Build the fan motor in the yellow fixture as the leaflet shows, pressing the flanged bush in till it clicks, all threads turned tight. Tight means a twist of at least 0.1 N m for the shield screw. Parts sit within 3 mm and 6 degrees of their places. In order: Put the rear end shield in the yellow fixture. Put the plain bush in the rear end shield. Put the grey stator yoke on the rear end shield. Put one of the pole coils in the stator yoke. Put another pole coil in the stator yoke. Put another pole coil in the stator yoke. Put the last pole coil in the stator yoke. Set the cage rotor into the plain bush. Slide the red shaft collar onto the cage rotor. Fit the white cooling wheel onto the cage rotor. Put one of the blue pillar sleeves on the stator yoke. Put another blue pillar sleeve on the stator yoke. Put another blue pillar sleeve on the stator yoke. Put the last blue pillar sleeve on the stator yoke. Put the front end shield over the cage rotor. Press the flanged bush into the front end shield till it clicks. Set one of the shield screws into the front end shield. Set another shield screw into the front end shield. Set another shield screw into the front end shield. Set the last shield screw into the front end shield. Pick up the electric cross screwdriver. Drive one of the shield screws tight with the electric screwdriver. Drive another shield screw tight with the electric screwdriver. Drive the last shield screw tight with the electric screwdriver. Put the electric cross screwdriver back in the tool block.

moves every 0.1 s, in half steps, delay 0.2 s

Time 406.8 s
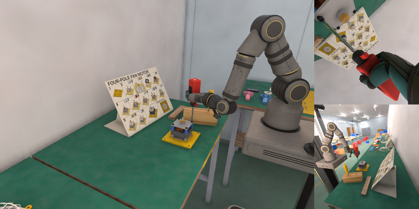C523 R541588490498498600400499498009t511523601i519548603m504541604e594512447

R499504501501500501500
hold
hold
hold
hold
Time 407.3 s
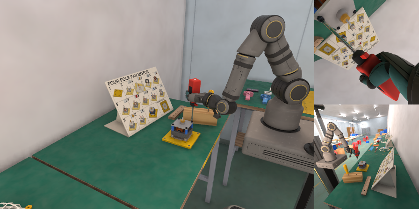C523 R541588490498499600400499498009t512523601i519548603m504541604e594512447

hold
hold
hold
hold
hold
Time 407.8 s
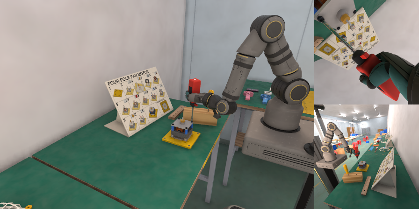C523 R541588490498498600400499498009t512523601i519548603m504541604e594512447

hold
R500504503
hold
hold
Rt506520495
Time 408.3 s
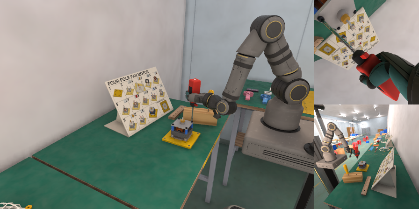C523 R541588490498498600400499498009t512523601i519548603m504541604e594512447

hold
hold
R497504503
hold
hold
